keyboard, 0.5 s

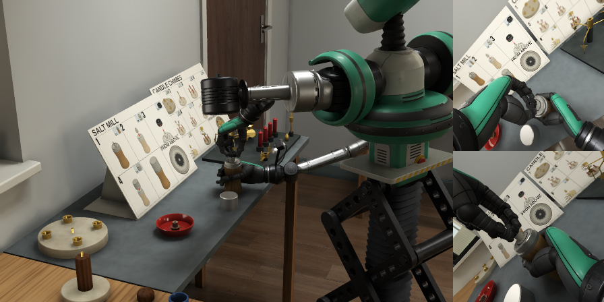R -17 834 1894, -81 10 -58, -59 -5 81, 0, tips 16 36 121, 21 58 123, 5 40 115, -12 51 120, -27 94 107. L 17 757 1913, 0 100 -1, 89 -1 -46, 19, tips 15 -30 124, 24 -64 126, 6 -63 125, -10 -40 61, -21 -39 55. Base. Camera 899, 0 37 93, 100 0 0

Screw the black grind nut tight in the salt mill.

L> f1 k1 e50 x15 thumb 0 -2 -1 index -1 1 -1 ring 0 -1 -3 little 0 -1 -2
